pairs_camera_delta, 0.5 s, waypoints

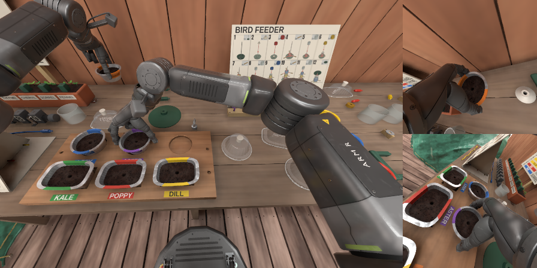R -207 19 426, -1 74 68, -100 0 -2, 96, tips 15 -12 123, 23 105 124, 7 106 125, -10 40 66, -21 39 60. L -379 -261 549, -1 63 77, 43 70 -57, 82, tips 16 3 124, 24 -96 125, 6 -92 125, -10 -43 56, -22 -42 51. Base. Camera 393, 1 -63 -78

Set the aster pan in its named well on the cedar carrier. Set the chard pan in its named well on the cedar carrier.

R: position x=+0 y=-15 z=-18 thumb thumb_x=+0 thumb_y=+0 thumb_z=+1 index index_x=+0 index_y=+0 index_z=+0 middle middle_x=+0 middle_y=+0 middle_z=+1 little little_x=+0 little_y=+0 little_z=+0 | L: position x=+0 y=+1 z=+0 rotation rx=-0.1 ry=+0.3 rz=-0.3 grip=-15 thumb thumb_x=+0 thumb_y=-13 thumb_z=+1 index index_x=-1 index_y=+9 index_z=+1 middle middle_x=+0 middle_y=+3 middle_z=+0 ring ring_x=+0 ring_y=+1 ring_z=+0 little little_x=+0 little_y=+0 little_z=+0 | base forward=+0 left=+0 turn_left=+0.0
